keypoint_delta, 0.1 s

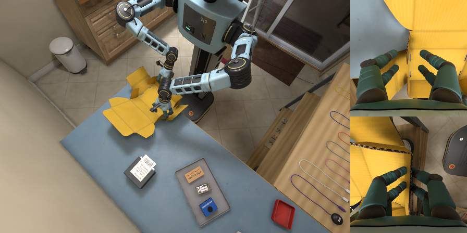R -52 929 613, -28 91 -30, 62 41 67, 0, tips 19 -9 129, 19 4 129, -19 2 129, -19 -10 130. L -45 853 373, -12 99 -11, -70 0 71, 43, tips 19 30 131, 19 -30 131, -19 -30 131, -19 29 131. Base. Camera 963, 3 93 38, 100 -3 0

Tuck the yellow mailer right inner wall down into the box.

R500501499500500501500500501t500519490i500465470m500466470r500541466 L501531500496500502502499495t500500500i500499500m500499500r500500500 B500500500
